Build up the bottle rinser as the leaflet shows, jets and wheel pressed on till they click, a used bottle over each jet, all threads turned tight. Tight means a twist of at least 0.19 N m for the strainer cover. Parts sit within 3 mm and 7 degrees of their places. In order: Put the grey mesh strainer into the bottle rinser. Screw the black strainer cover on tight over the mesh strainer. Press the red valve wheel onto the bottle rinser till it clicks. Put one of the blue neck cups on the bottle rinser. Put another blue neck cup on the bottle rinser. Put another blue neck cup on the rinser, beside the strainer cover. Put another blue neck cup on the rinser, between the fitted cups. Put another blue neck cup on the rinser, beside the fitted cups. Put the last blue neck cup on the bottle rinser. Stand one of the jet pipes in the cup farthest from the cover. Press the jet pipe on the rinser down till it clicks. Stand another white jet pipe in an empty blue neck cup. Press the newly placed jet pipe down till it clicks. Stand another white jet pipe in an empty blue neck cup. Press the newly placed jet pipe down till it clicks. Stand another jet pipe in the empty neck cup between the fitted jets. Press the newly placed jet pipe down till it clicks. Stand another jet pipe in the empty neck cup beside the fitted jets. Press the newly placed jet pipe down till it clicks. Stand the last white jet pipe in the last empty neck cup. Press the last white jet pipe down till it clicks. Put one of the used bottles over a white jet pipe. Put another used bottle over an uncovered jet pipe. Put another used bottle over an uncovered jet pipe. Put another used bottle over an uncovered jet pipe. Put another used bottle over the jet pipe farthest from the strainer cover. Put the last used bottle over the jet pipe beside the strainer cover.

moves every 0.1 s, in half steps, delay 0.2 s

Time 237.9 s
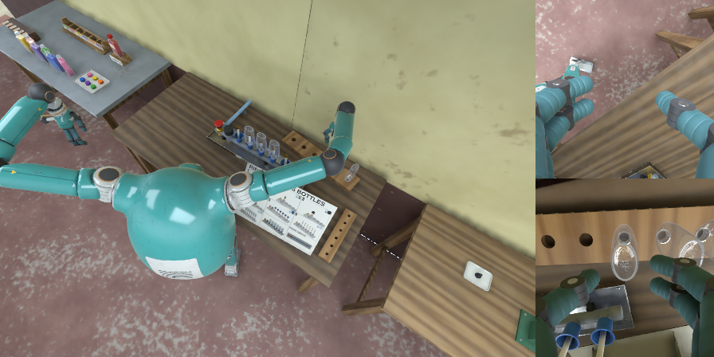C561 R585759441501600500574500432045t500469646i512530646m488531647e559692372 L307727423500600500478500598056t500537645i512464647m488464647e289680351

R498546500i500495500m500494500
R500538498t500505500
R500522498t500505500i500495500m500494500
Rt500505500i500496500m500494500
Rt500505500i500496500m500494500
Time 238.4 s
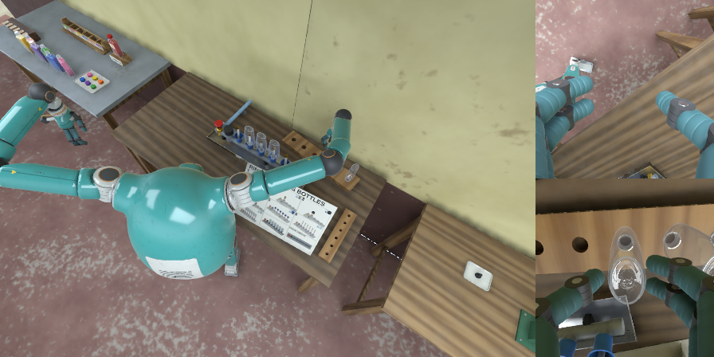C561 R585770441500600499573500432035t500474646i512526646m488525647e559695373 L307727423500600500478500598056t500537645i512464647m488464647e289680351

Rt500500499i500495500m500499499
Rt500503499i500499500m500497499
Rt500507498i500497499m500495498
R500496502t500511497i500496498m500493498
R500480500i500494498m500492498
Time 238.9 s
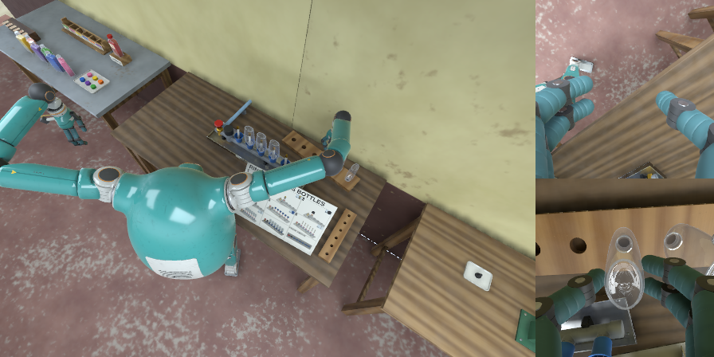C561 R585771441500600499573500432030t500475646i512523647m488522647e559695373 L307727423500600500478500598056t500537645i512464647m488464647e289680351

R494460499500504500500
R475438494500518500500
R453426490500532500500
R432426484500546500500
R418432480500558500500
